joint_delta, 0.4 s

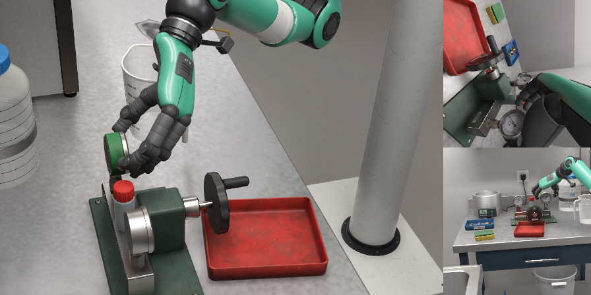R joints -33 6 119 12 -72 -69, 567 350 149, 68 0 -73, 1 100 0, 78, tips 21 9 153, 30 107 155, 6 108 154. Camera 714 1221 833, -25 -75 -62, -96 29 4

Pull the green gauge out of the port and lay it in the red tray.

R505495476507528488485t500507500i500491500m500491500
